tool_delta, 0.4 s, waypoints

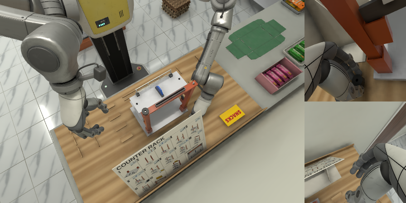R -160 458 134, 29 94 16, -39 27 -88, 37, tips 14 24 134, 26 77 136, 7 78 135, -11 43 71. L 216 886 288, 0 100 0, 43 0 90, 20, tips 15 -31 134, 26 -67 135, 7 -67 135, -11 -46 60. Base. Camera 1701, -2 92 38, 100 2 0

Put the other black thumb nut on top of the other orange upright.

R501498500t500500500i500500500m500499500r500500500 L488528361500501450486t501483495i498509497m500507497r500500500 B500500500
